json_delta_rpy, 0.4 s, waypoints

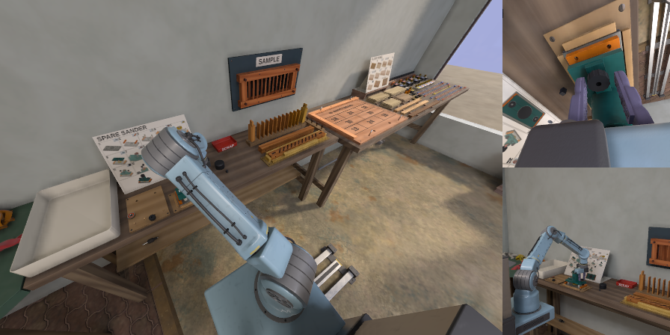R 625 35 69, -1 0 -100, -99 14 1, 34. Base. Camera 9 141 687, 61 -38 -70, -53 -85 0

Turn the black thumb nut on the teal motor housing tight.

{"arm": {"position": {"x": -4.6, "y": 13.1, "z": 0.7}, "rotation": {"roll": 0.7, "pitch": -0.4, "yaw": 55.7}}}
